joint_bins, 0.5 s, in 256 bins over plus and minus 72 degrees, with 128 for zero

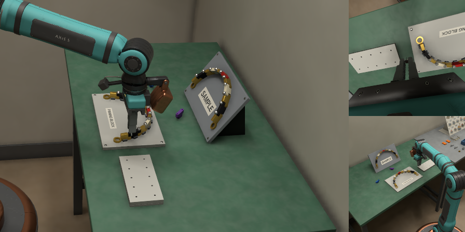R joints 5 -4 105 -1 78 -21, 615 -50 95, 0 -1 -100, -28 96 -1, 10. Camera 738 -1435 1027, 0 84 -54, 99 6 9

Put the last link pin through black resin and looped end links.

121 127 133 128 124 135 0
